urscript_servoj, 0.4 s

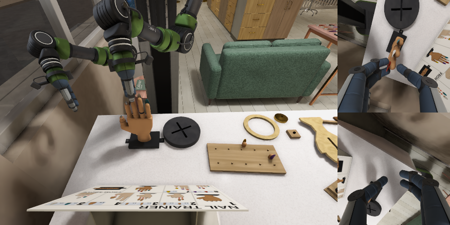R joints 59 -7 126 51 -99 120, 353 -450 173, 19 7 -98, -92 -33 -21, 25, tips 0 -22 146, 12 21 147, -12 21 147. L joints -53 34 90 -30 -98 -135, 472 -217 258, -5 -2 -100, 100 5 -5, 14, tips 0 15 143, 12 -19 145, -12 -14 146. Torso joints 787. Camera 920 -194 584, -70 16 -69, 26 97 -3
servoj([1.0240, -0.1143, 2.2012, 0.8966, -1.7336, 2.0977]) # right
rq_move(203) # right
set_thumb([0.000, -0.022, 0.146]) # right
set_index([0.012, 0.021, 0.147]) # right
set_middle([-0.012, 0.021, 0.147]) # right
servoj([-0.9197, 0.5863, 1.5730, -0.5156, -1.7152, -2.3585]) # left
rq_move(226) # left
set_thumb([0.000, 0.015, 0.143]) # left
set_index([0.012, -0.019, 0.145]) # left
set_middle([-0.012, -0.014, 0.146]) # left
set_torso([0.787])

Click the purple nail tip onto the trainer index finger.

servoj([1.0236, -0.1140, 2.2000, 0.8962, -1.7329, 2.0974]) # right
servoj([-0.9195, 0.6044, 1.5846, -0.5177, -1.7421, -2.3738]) # left
rq_move(207) # left
set_thumb([0.000, 0.020, 0.145]) # left
set_index([0.012, -0.020, 0.147]) # left
set_middle([-0.012, -0.020, 0.146]) # left
